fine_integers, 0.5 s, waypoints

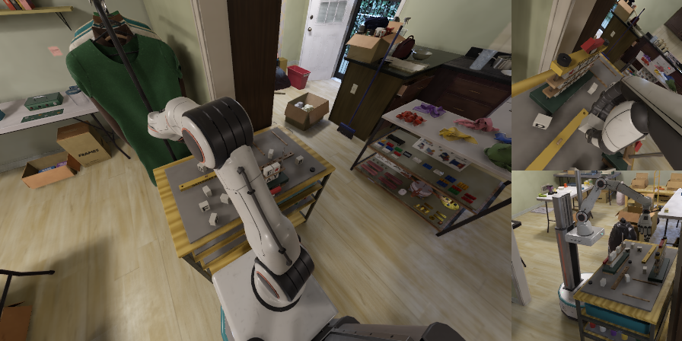R 675 0 202, 0 0 -100, 24 -97 0, 21, tips 21 44 176, 34 86 178, 9 86 178, -14 62 79, -31 59 72. Base. Head -32 49. Camera 9 116 804, 56 -35 -75, -52 -85 0
67502,9,20180,31188,3746,61,2118,2131,4386,17603,3360,8637,17775,926,8631,17752,-1399,6153,7917,-3111,5928,7192,0,0,0,-5509,8478

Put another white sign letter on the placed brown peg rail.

61263,-6656,20962,30893,-5404,-228,640,2344,6929,16811,3149,7353,17362,847,7420,17249,-1417,6190,7883,-3037,5897,7271,-8,2,1,-5506,8479
